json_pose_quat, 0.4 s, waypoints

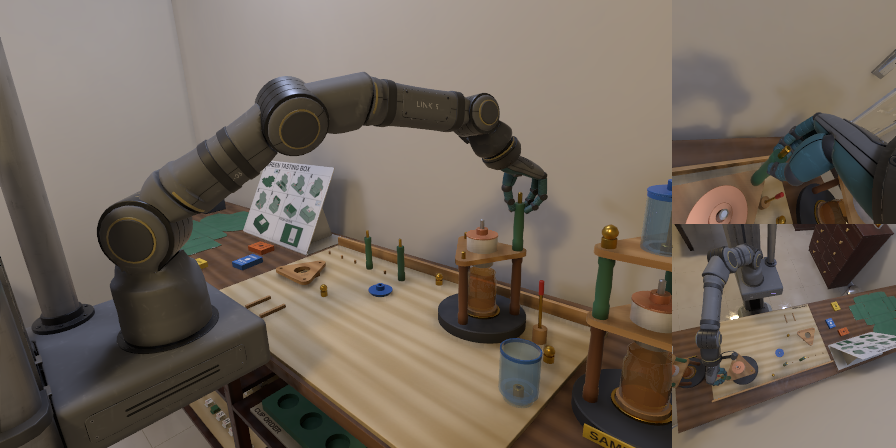R 656 -257 264, 18 18 -97, 73 -68 1, 12, tips 12 25 104, 17 50 105, 3 49 106. Base. Camera -94 -618 492, 60 74 -30, 76 -65 -8
{"arm": {"position": [0.656, -0.257, 0.264], "rotation": [0.049, -0.910, -0.395, -0.120], "gripper": 0.012, "thumb": [0.012, 0.025, 0.104], "index": [0.017, 0.050, 0.105], "middle": [0.003, 0.049, 0.106]}, "base": [0.000, 0.000, 0.000]}

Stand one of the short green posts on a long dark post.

{"arm": {"position": [0.654, -0.259, 0.275], "rotation": [0.049, -0.910, -0.395, -0.119], "gripper": 0.017, "thumb": [0.012, 0.021, 0.105], "index": [0.017, 0.052, 0.106], "middle": [0.003, 0.051, 0.106]}}
